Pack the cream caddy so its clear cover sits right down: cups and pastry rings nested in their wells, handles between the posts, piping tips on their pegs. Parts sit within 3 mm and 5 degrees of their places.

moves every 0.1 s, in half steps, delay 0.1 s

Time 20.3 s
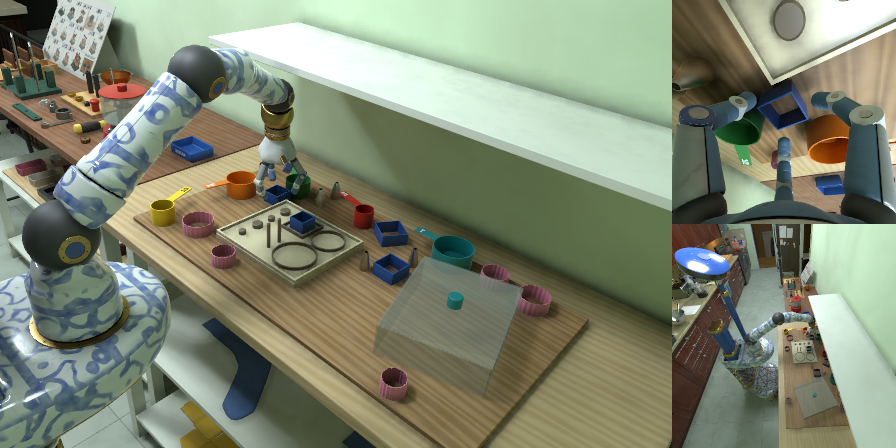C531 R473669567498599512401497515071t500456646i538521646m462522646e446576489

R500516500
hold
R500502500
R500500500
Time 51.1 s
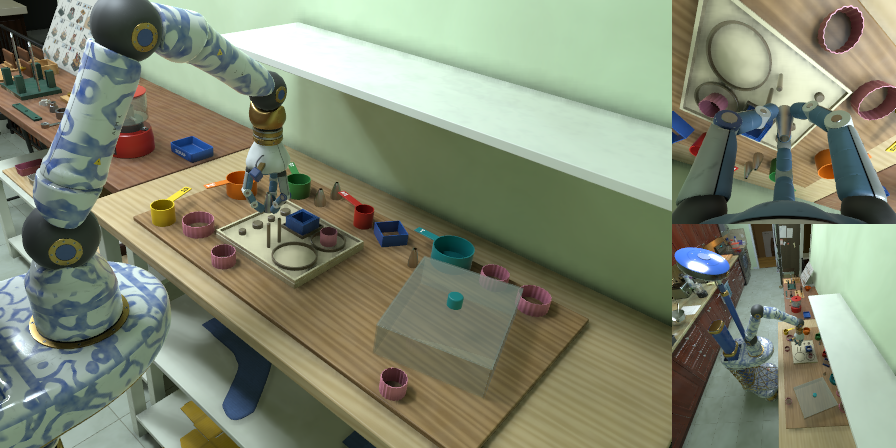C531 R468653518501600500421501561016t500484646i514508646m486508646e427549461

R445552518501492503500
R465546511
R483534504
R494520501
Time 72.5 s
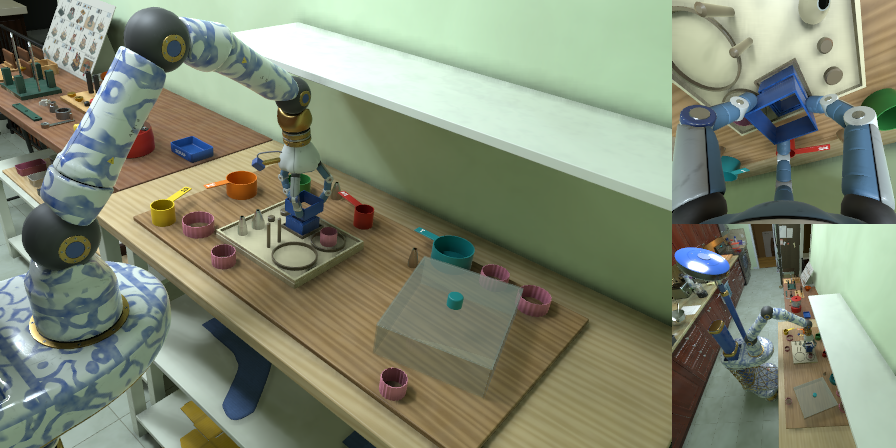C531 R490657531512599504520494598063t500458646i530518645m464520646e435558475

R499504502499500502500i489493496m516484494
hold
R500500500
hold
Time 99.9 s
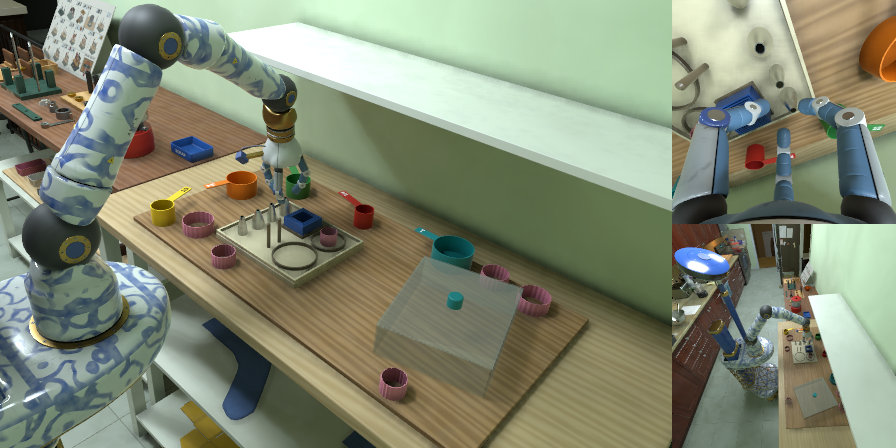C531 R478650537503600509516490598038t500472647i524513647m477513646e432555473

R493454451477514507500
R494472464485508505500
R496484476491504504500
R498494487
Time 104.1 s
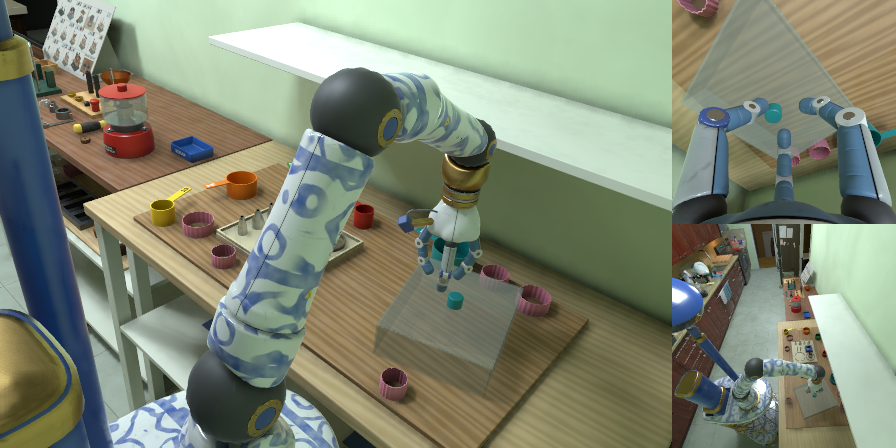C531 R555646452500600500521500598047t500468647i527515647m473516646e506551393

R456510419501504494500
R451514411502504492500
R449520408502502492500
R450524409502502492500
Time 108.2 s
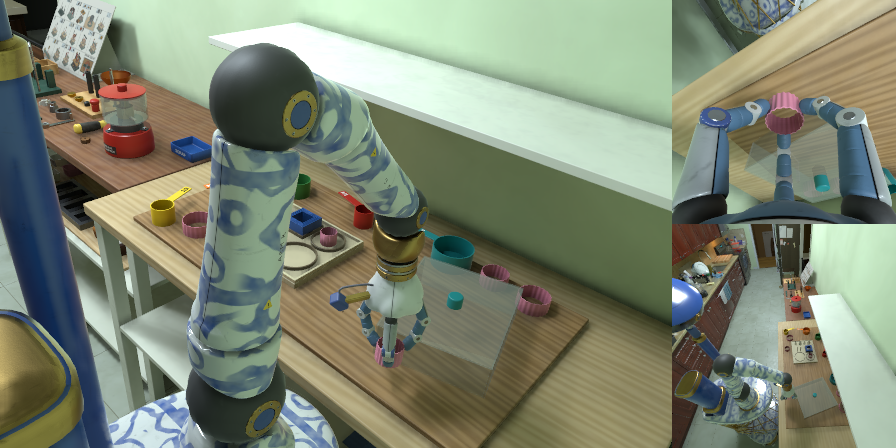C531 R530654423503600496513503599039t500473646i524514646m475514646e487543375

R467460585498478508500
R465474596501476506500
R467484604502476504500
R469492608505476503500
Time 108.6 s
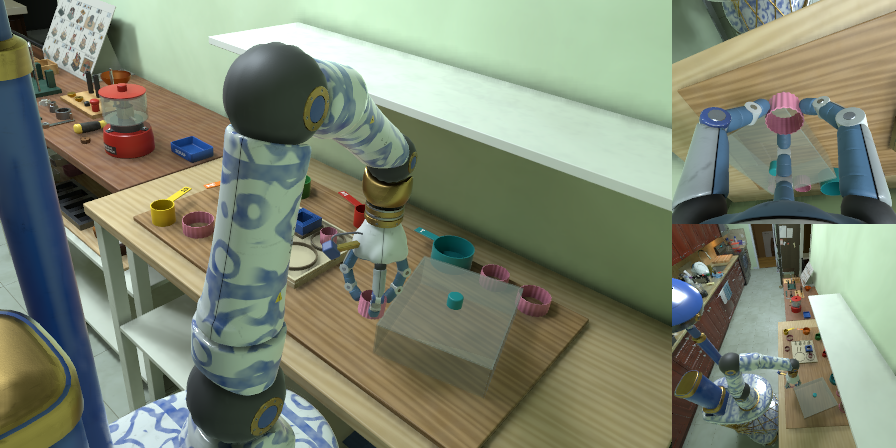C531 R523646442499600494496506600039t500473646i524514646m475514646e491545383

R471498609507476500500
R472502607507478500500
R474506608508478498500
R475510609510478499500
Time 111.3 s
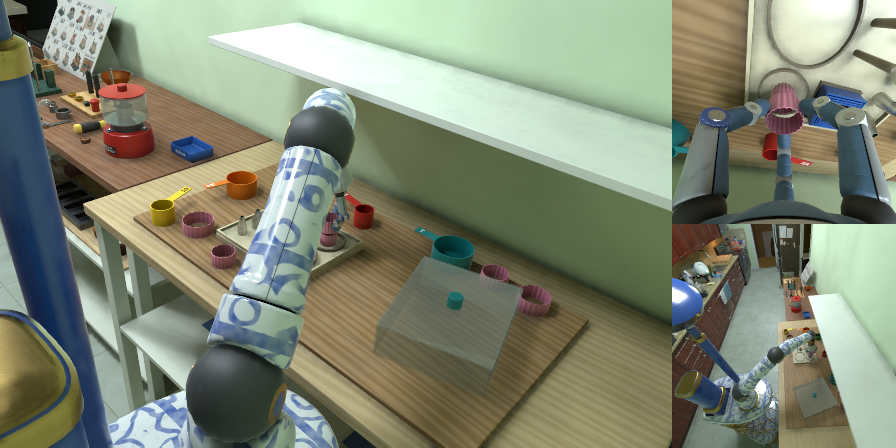C531 R506658518504599510446494584039t500473646i524514646m475514646e499577432

R501506498
R501508498
R500510500
R500516500
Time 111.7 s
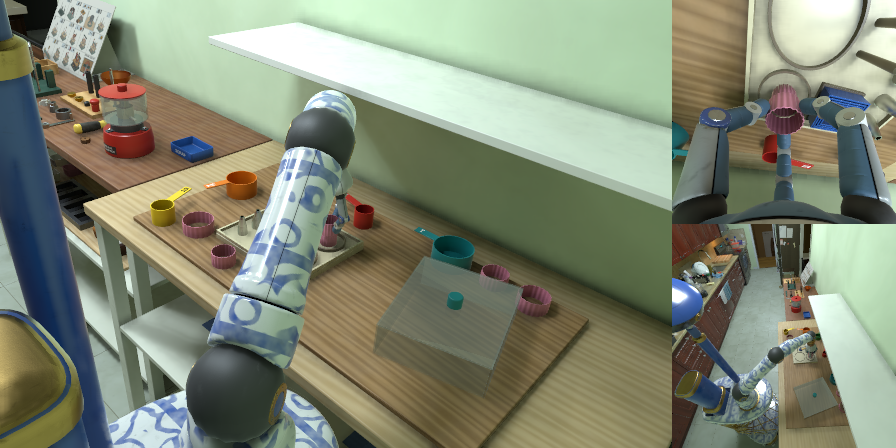C531 R506660517504599510446494584039t500473646i524514646m475514646e499578432

R500522500
R500526500
R500526500
R500520500
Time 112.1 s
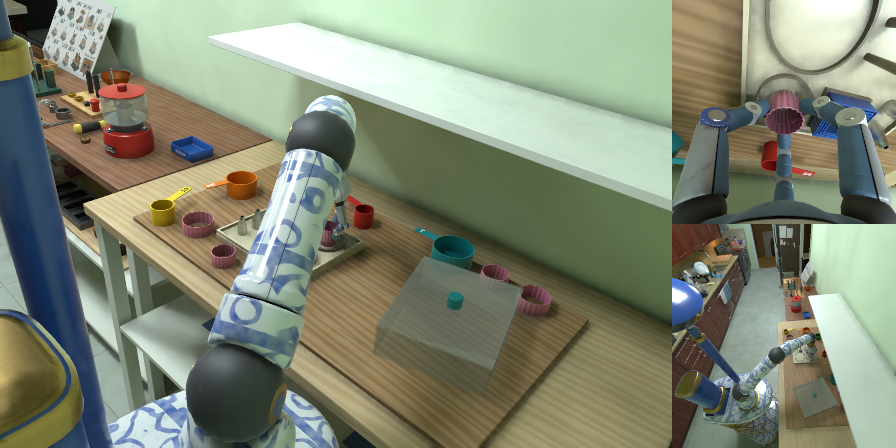C531 R506666518504599510446494584039t500473646i524514646m475514646e499579433

R500514500
hold
hold
hold
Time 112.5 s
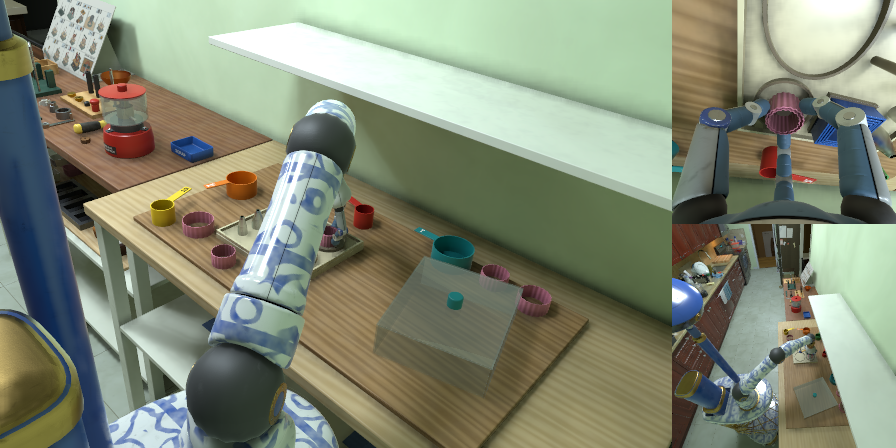C531 R506667518504599510446494584039t500473646i524514646m475514646e500580434

hold
R501500498t500506498i492496497m509496497
Rt500502499i497499499m503499499
R500500500t500499500i501500500m499500500
Rt500499500i501500500m499500500
Rt500498500i501501500m498501500
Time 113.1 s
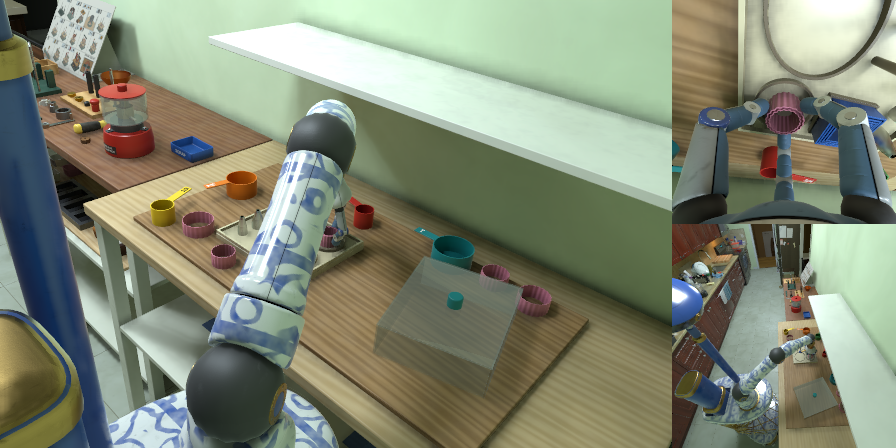C531 R506667518504599510446494584044t500471647i526515647m474515646e500580434

Rt500498500i502501500m498501500
R500490500t500495500i503502500m496502500
R500480500m497502500
R497466498
R493460496500496500500
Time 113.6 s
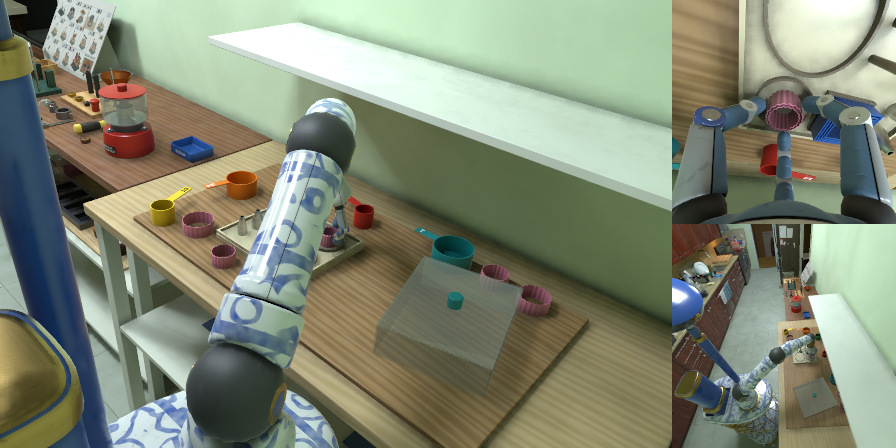C531 R506663517504599510446494584051t500466647i529516647m470517646e499579433

R483464490500492500500
R473474486498486499500
R460478480498482499500
R453476478500478500500
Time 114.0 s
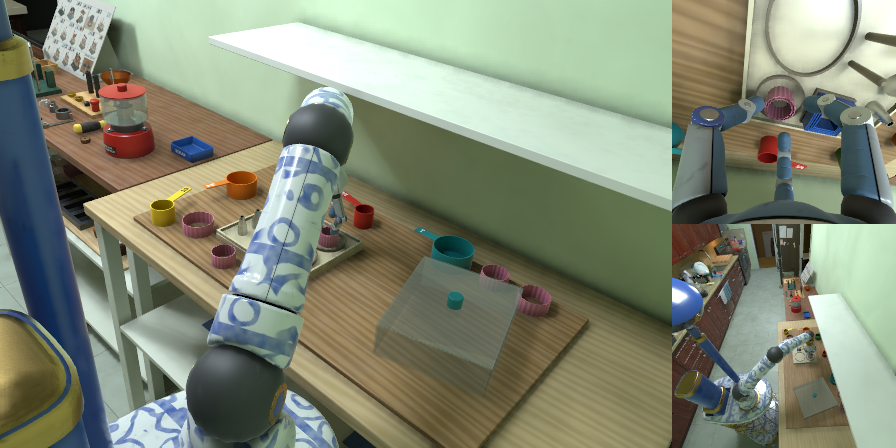C531 R502658515504599510440494580052t500466647i529517647m470517646e497574430

R452478475500476500500
R455482477500478500500
R467488485500484500500
R478492489500490500500
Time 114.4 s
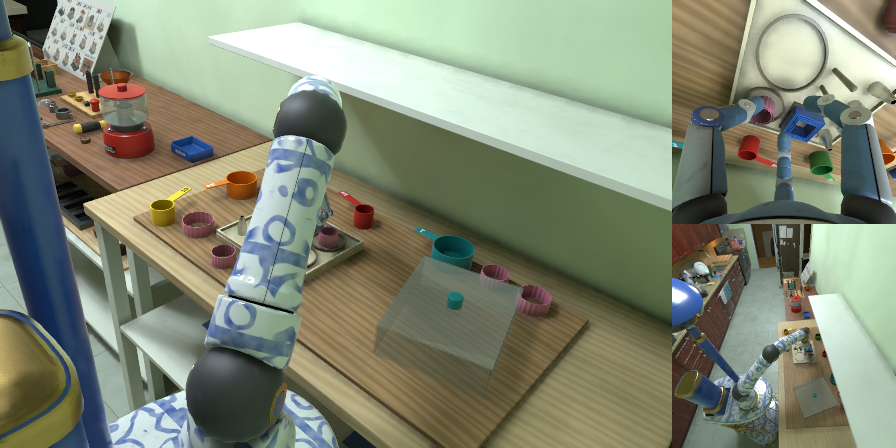C531 R492654511503599511429494570052t500466647i529517647m470517646e495568426

hold
R496500500
hold
hold
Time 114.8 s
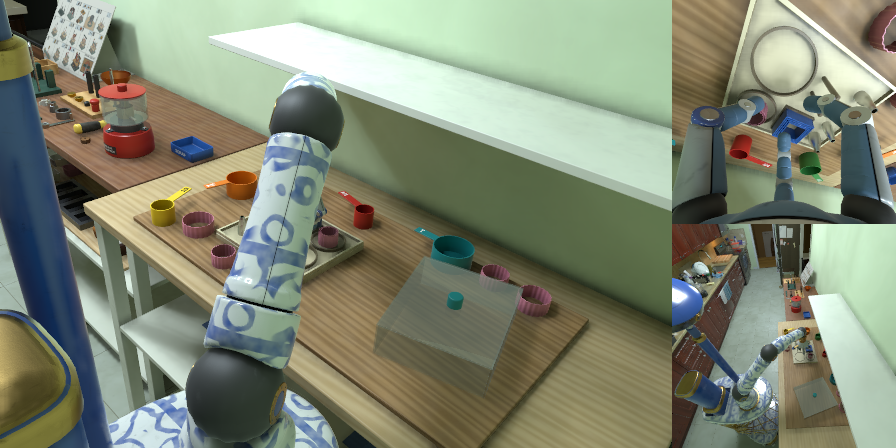C531 R490653510503599511427494568052t500466647i529517647m470517646e495568425

R490498494t500497500i503502500m498501500
R477496488500498500500t500494500i506503500m495503500
R453492481500490500500i505503500
R431492474500482500500
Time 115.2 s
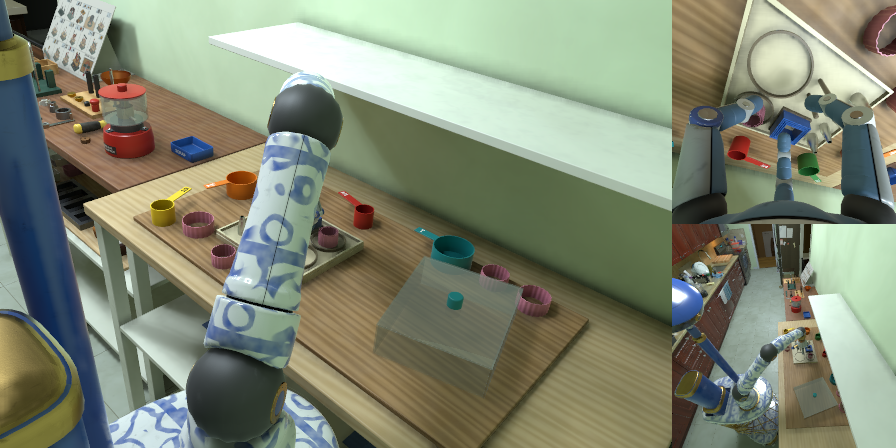C531 R485652508502599511425494566061t500461647i534519647m466520646e493566424

R413502470502474501500
R401514470502468501500
R403526471500468500500
R406536473500472500500
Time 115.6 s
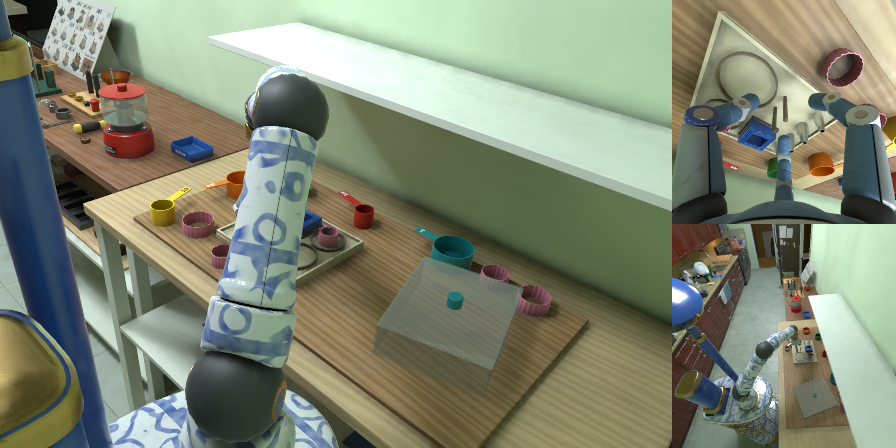C531 R469654503500599512414494551064t500460647i535520647m465520646e487563421

R423540476500478500500
R440536482500486500500
R461526488499492502500
R476518493
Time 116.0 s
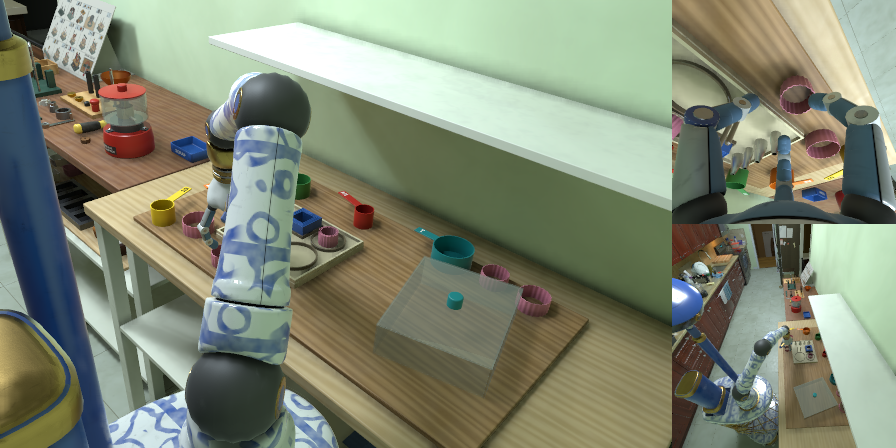C531 R454662498499599512408494539064t500460647i535520647m465520646e483564423

R490510496
hold
hold
hold
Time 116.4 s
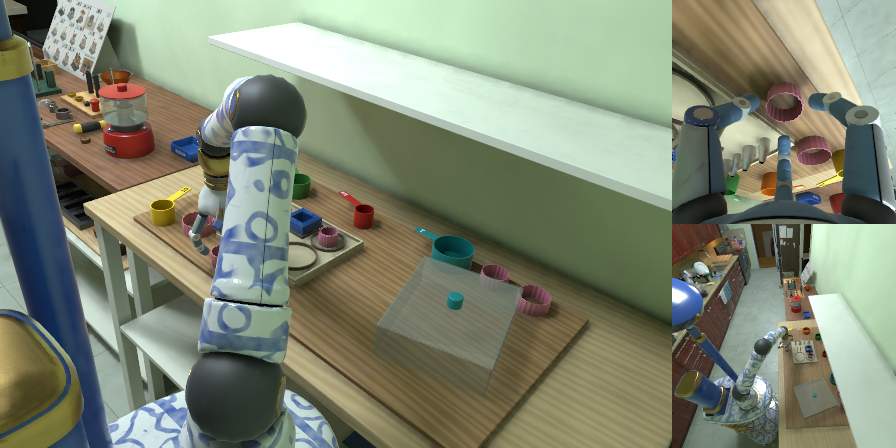C531 R452664498498599512408494538064t500460647i535520647m465520646e482565424

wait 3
R499506502
R500514504
R500524504
R499528502
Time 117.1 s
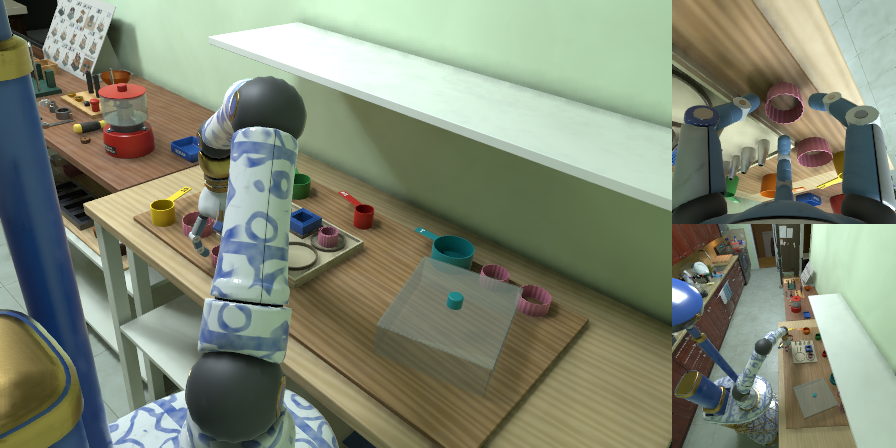C531 R451666498498599512408494538064t500460647i535520647m465520646e482566425

R500526500
R500518500
hold
hold
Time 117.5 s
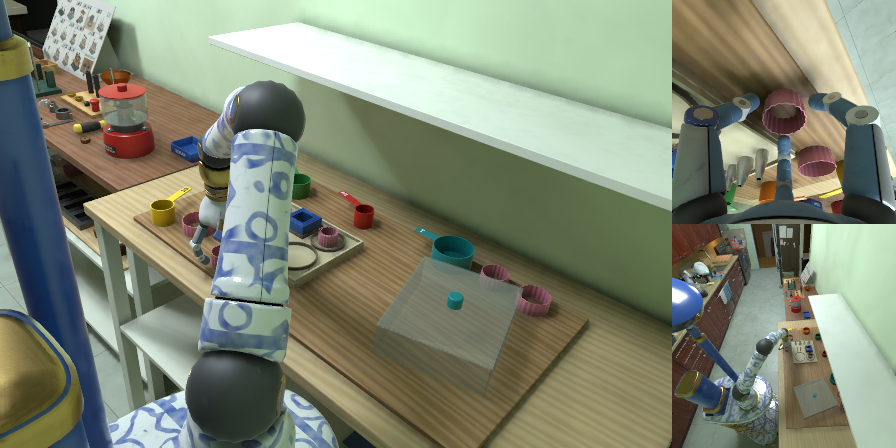C531 R451670498498599512408494538064t500460647i535520647m465520646e482568427

hold
Rt500506500i495497500m505497500
Rt500511500i490495500m509494500
Rt500511500i490494500m510494500
Rt500503499i496498499m503498499
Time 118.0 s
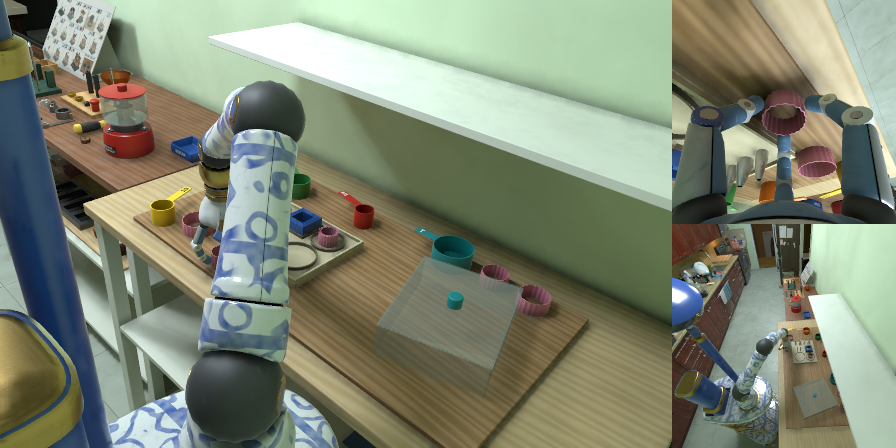C531 R451670498498599512408494538048t500469647i528516647m472516647e482568427

Rt500505498i493496497m506497498
Rt500508497i489494496m511494496
R500494500
R501484498
R507466500501502498500
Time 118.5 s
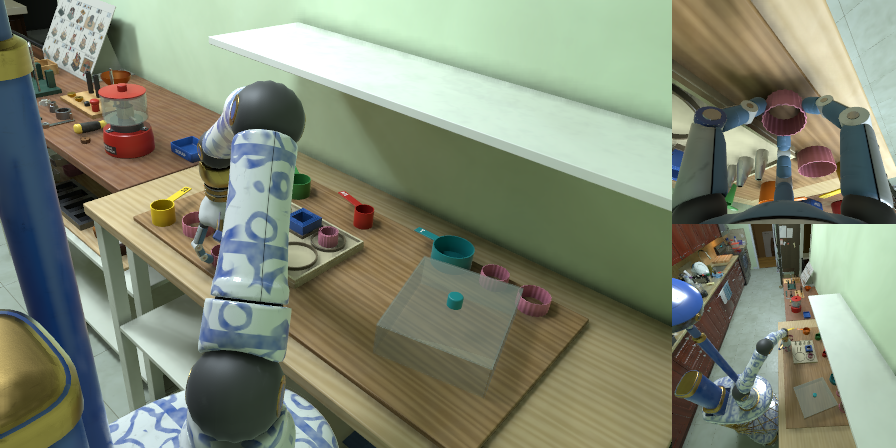C531 R451669498498599512408494538046t500469646i527516646m473516646e482567426

R520444503501506498500
R538430507500510500500
R556426511500516500500
R574432517500522500500
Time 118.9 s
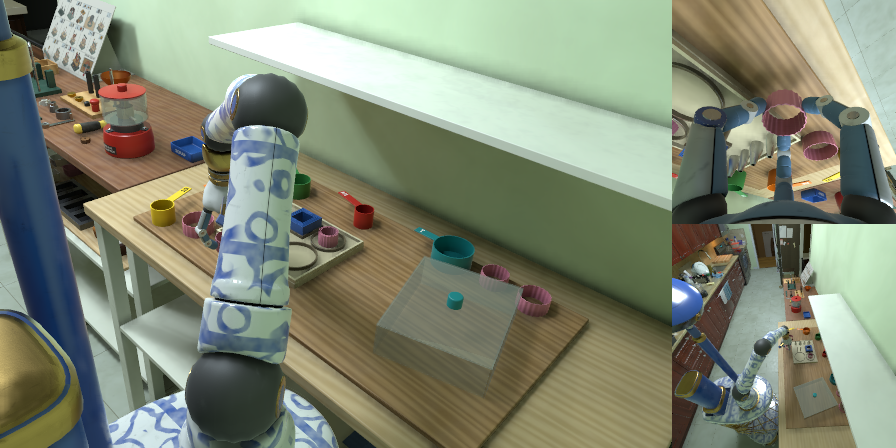C531 R457658499499599512410494543046t500469646i527516646m473516646e484563421

R583444521500524500500
R593462529500524500500
R596480535500526500500
R598498539500526500500
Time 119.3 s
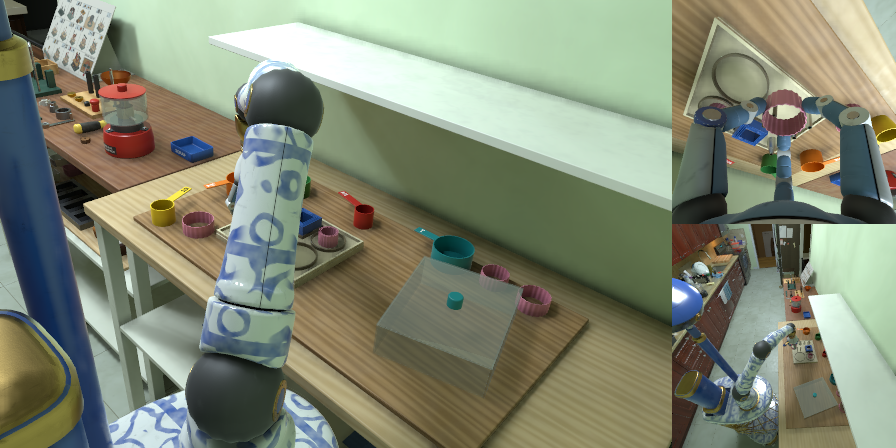C531 R477647505501599513420493560046t500469646i527516646m473516646e490563420

R597510541501524498500
R594520541501522498500
R590526541500522500500
R577530535500520500500i490493497
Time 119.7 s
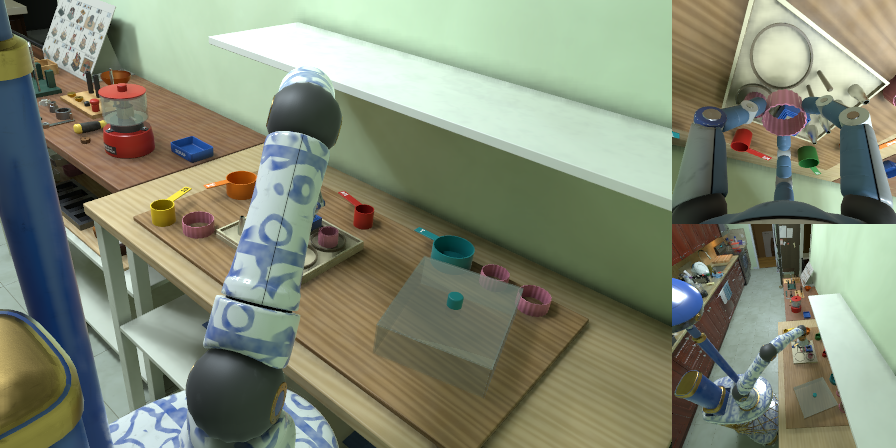C531 R495650513503599512430494571046t500469646i527516646m473516646e496570427

R560532528500516500500
R540530520501510498500
R520524510
R505516503
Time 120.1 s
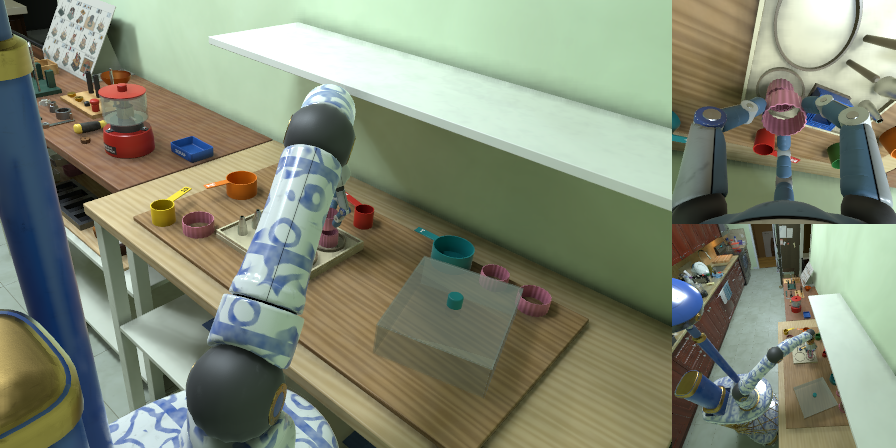C531 R506656518504599511437494578046t500469646i527515646m473516646e499577432

R500508500500500500500
hold
R500498500
hold
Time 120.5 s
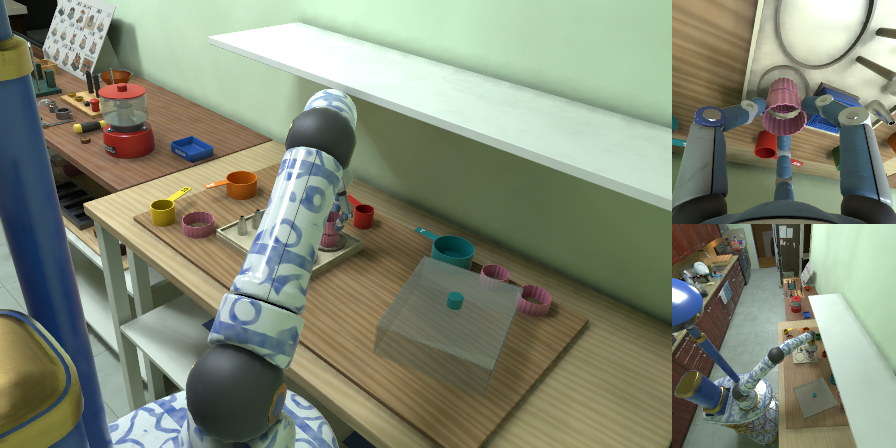C531 R506658518504599511437494578046t500469646i527515646m473516646e499577432

hold
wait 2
R499500497499500502500
R499502494
R500504496499500502500
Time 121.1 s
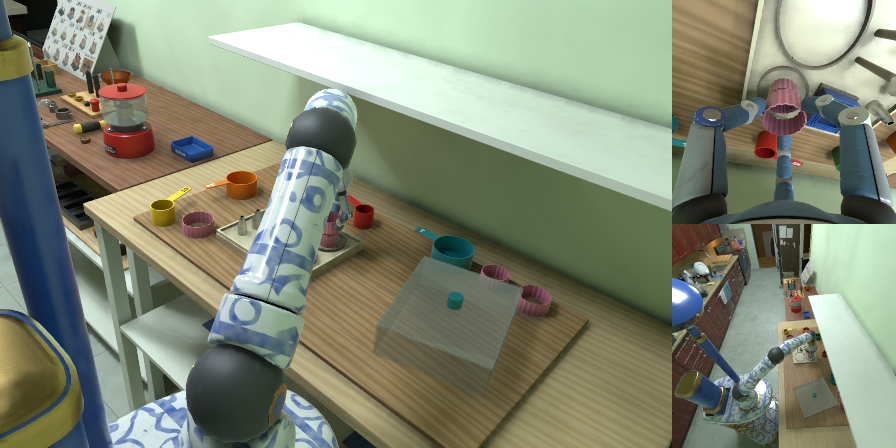C531 R506658517503599511437494578046t500469646i527515646m473516646e500577432

Ri490494496m509494497
R500506500
R500510500
R500518500
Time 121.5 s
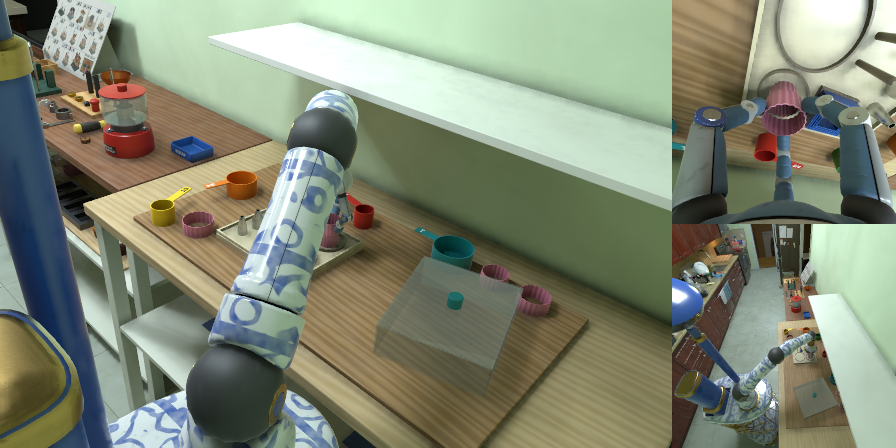C531 R506659517503599511437494578046t500469646i527515646m472515646e500578432

R500522500
R501526498
R501526498
R500522500
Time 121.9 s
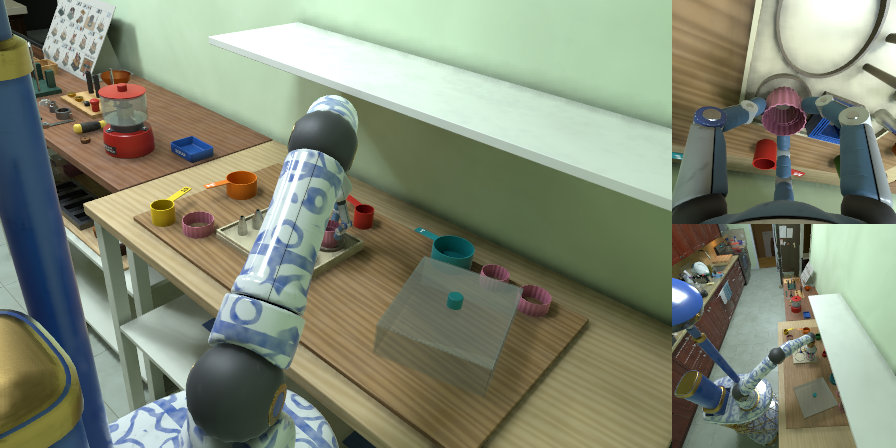C531 R506665517503599511437494578046t500469646i527515646m472515646e500579433

R500514500
hold
hold
hold
hold
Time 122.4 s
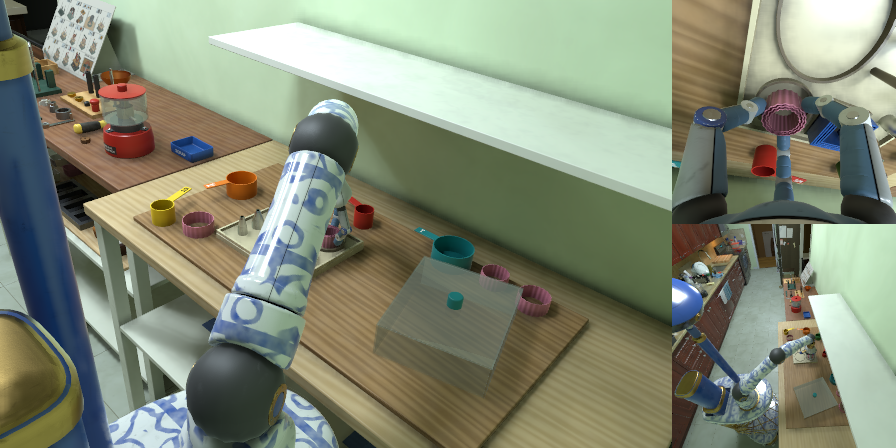C531 R506667517503599511437494578046t500469646i527515646m472515646e500580433

R500500500t500506498i493495498m507496498
R500502500t500502499i498498499m502499499
Rt500499500i501500500m499500500
Rt500499500i501501500m499501500
Rt500498500i501501500m498501500
R500498500t500498500i502501500m498501500
R500488500t500495500i505503500m495503500
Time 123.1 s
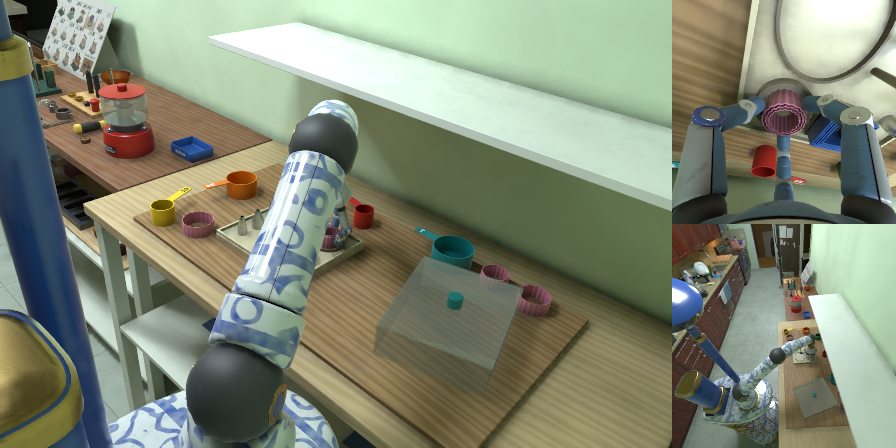C531 R506667517503599511437494578051t500466646i529516646m470516646e500580433

R500476500t500491500i508505500m492505500
R503468499t500492500
R509466496501502498500
R527468491506502494500
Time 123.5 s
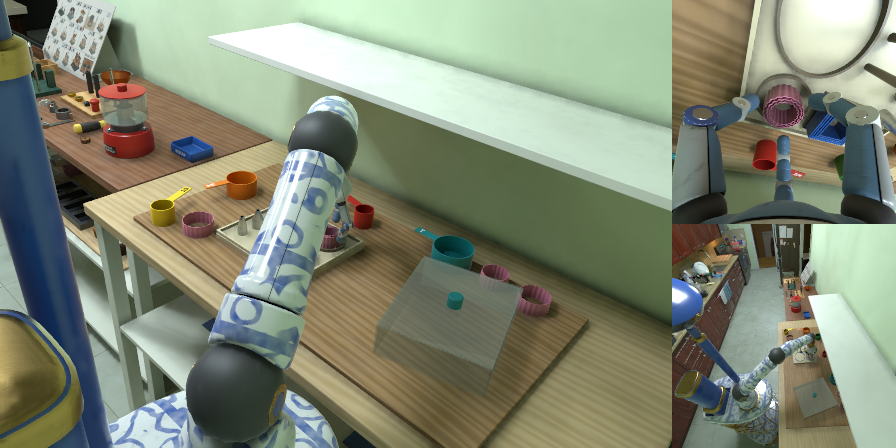C531 R506662517503599511437494578068t500458646i536521646m463521646e500578432

R548472483511504493500
R571478476516504489500
R588480472518506485500
R597482468518506485500
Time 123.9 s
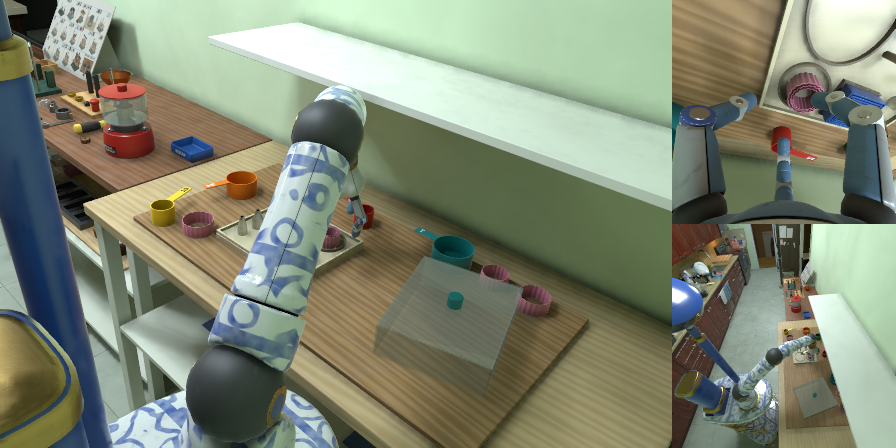C531 R521656513512597521439490579070t500457646i537521646m462521646e503569424

R601486466520506486500
R601490466519506488500
R601492466517506487500
R601494466515506488500
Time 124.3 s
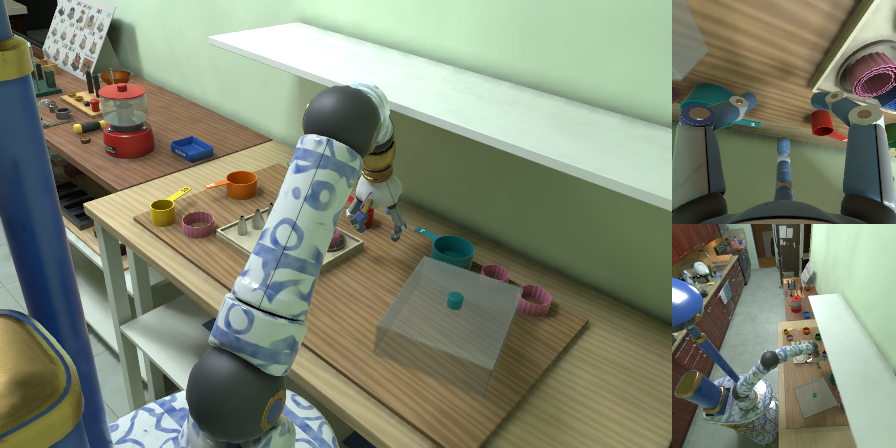C531 R539654507520593532441485580070t500457646i537521646m462521646e507563414

R601498466513506489500
R601502466511506490500
R603504467510506492500
R601506466507508493500
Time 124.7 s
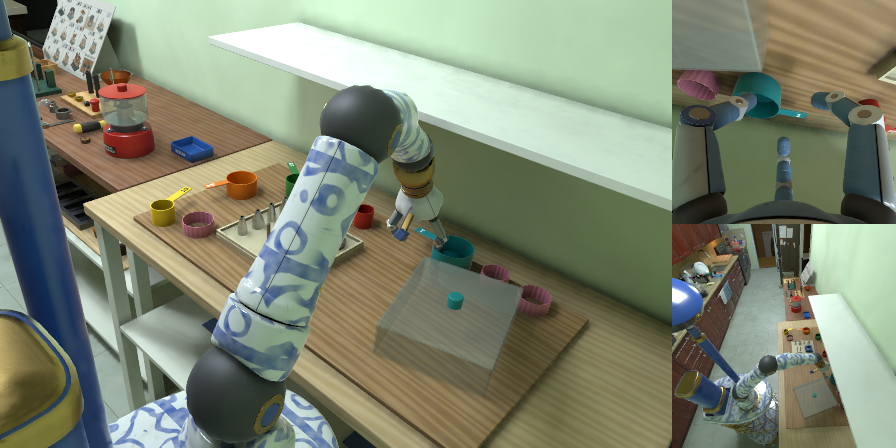C531 R561654500528588539443482580070t500457646i537521646m462521646e514563409

R601510466506508494500
R599514469502508497500
R596518474501508498500
R580524484498508499500
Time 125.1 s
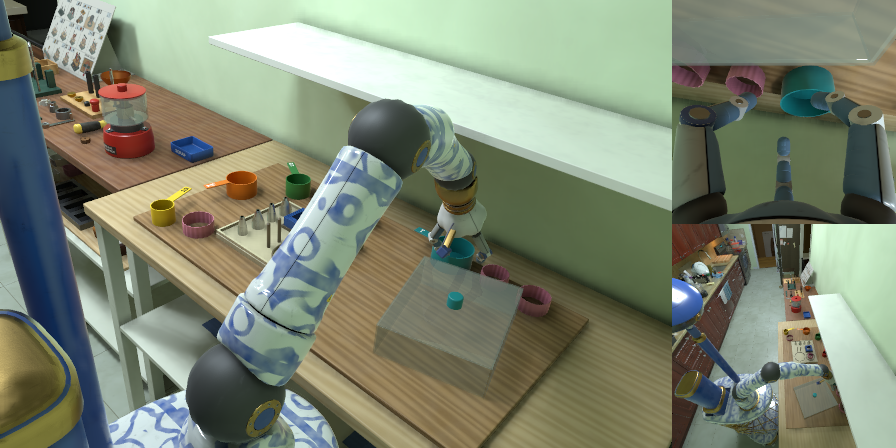C531 R582656494533586540447482583070t500457646i537521646m462521646e523567407

R564526492498506499500
R542522497500504500500
R524514499
R510506499
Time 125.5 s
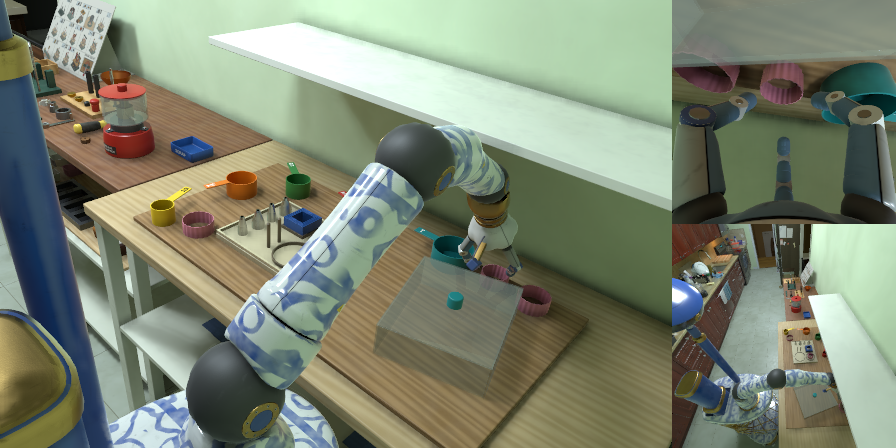C531 R594661492534586538450482585070t500457646i537521646m462521646e529573408

hold
R500500500
hold
hold
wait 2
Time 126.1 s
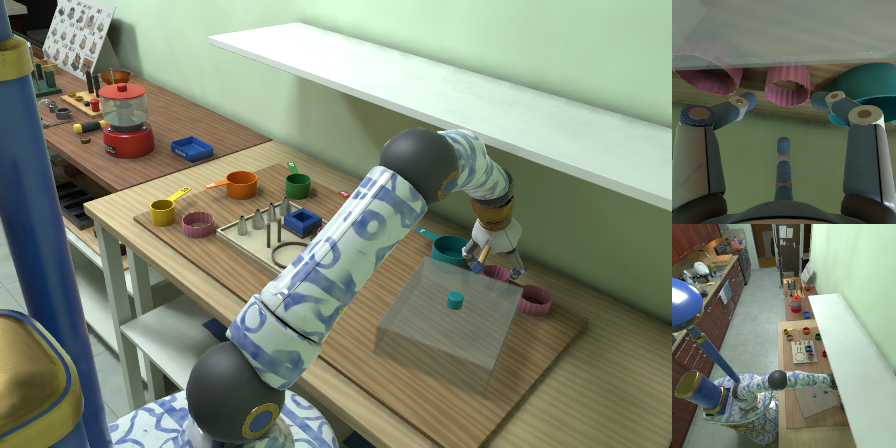C531 R594661492534586538450482585070t500457646i537521646m462521646e529573409

R498506499
R497512498498502503500
R496522495496506510500
R498530496495508516500
R501534498489504522500
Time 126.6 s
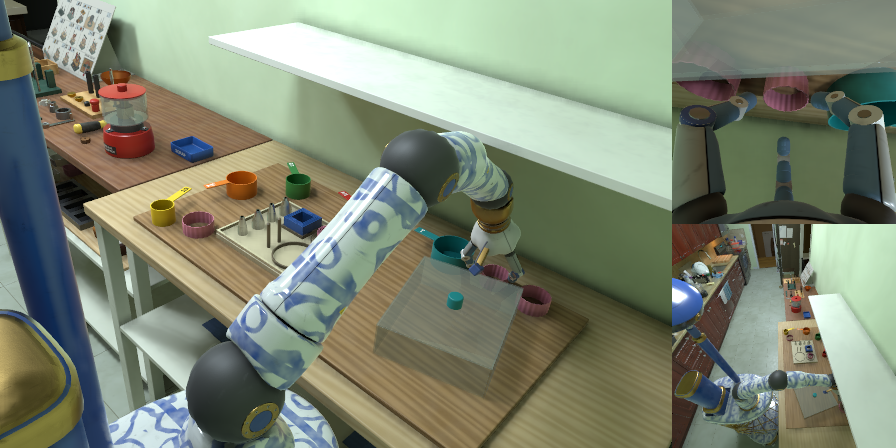C531 R594665491532588536454481587070t500457646i537521646m462521646e531576410

R507530504481500523500
R507524507476498523500
R506516509476496520500
R504506505476494516500
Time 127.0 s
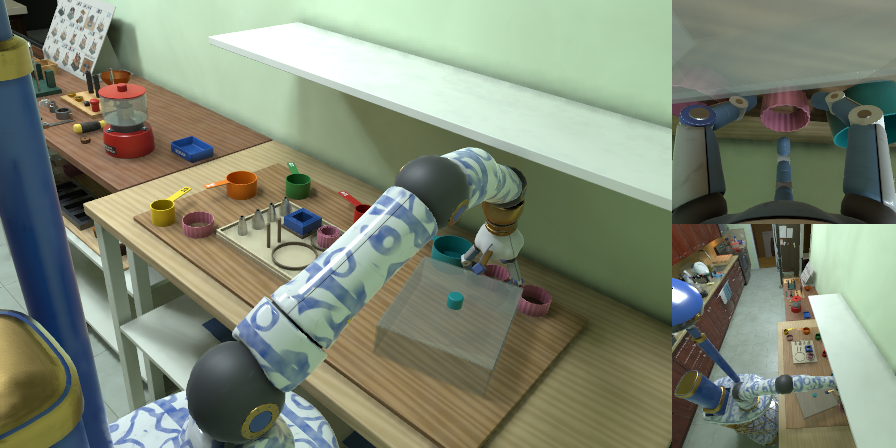C531 R594671492515597521456487589070t500457646i537521646m462521646e537590416

R501498503478494512500
R500496500484496507500
R500496500489498503500
R500496500494498501500
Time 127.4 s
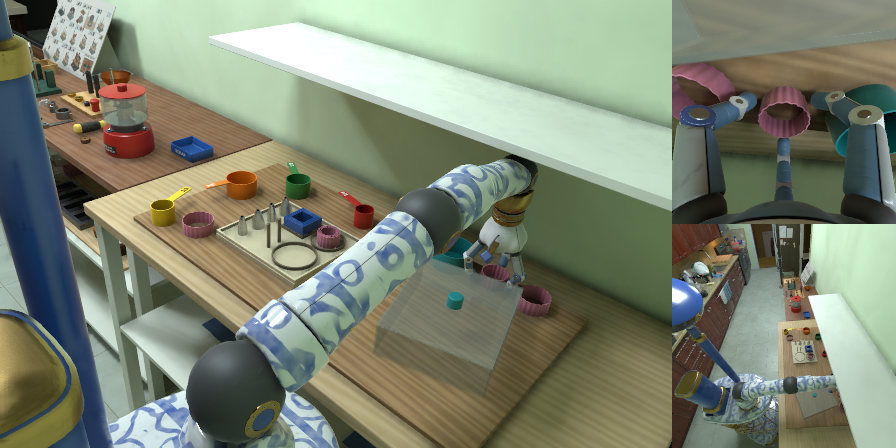C531 R594671492509599510454495589070t500457646i537521646m462521646e537603423

hold
hold
hold
Rt500505500i495497500m505498500
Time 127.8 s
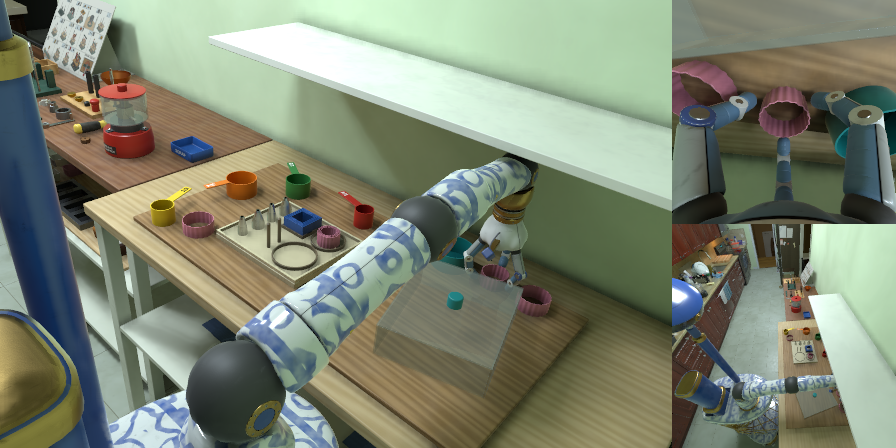C531 R594670492508599509454496588070t500457646i537521646m462521646e537605424

Rt500511500i490495500m510495500
Rt500512500i490494500m510495500
Rt500502500i497498500m503498500
Rt500504498i494496498m506496498
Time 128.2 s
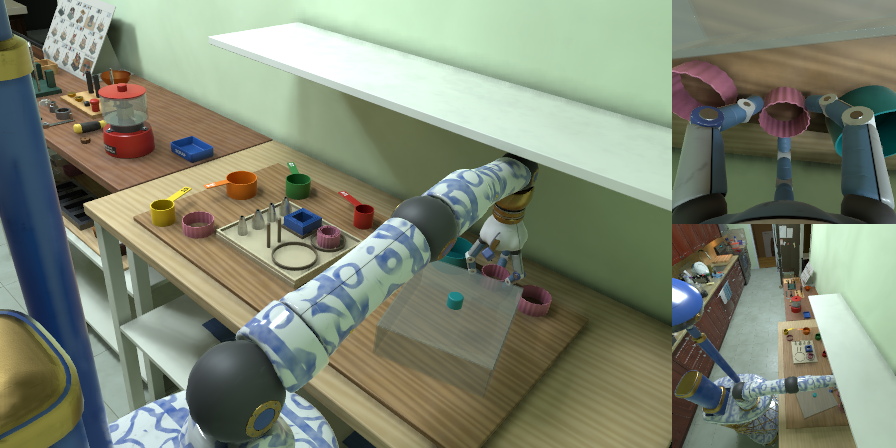C531 R594670492508599509454496589055t500465647i531518647m469518647e537605424

Rt500507497i489494496m511493496
R500496500t500509498
R500486500498500499500t500508498m510495497
R499482502494498491500
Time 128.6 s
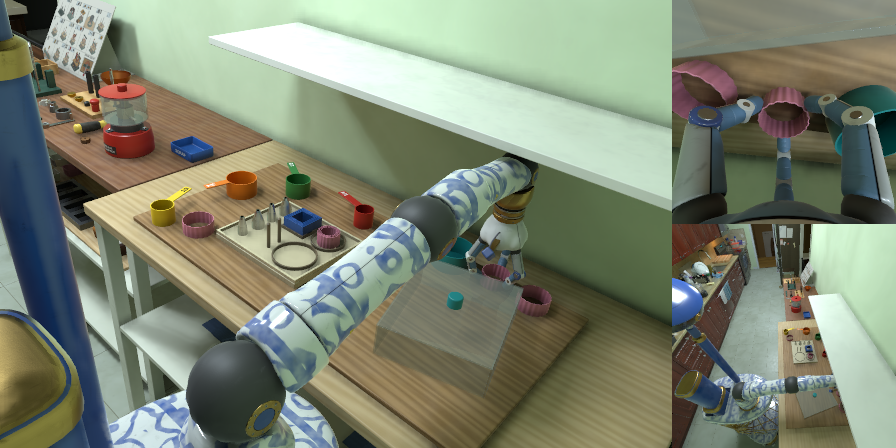C531 R594669492509599508454497589053t500465646i530517646m470517646e537605424

R498486503485492482500
R496486507480490476500
R494486506477488472500
R491484506476488471500
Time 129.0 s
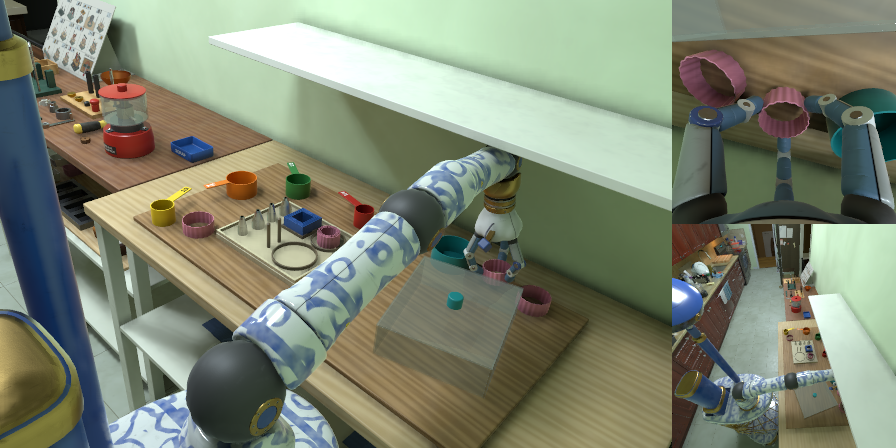C531 R594666493526596496448518584053t500465646i530517646m470518646e531603429

R490482505476486471500
R484482507476486471500
R481478505476486471500
R474472505476486471500
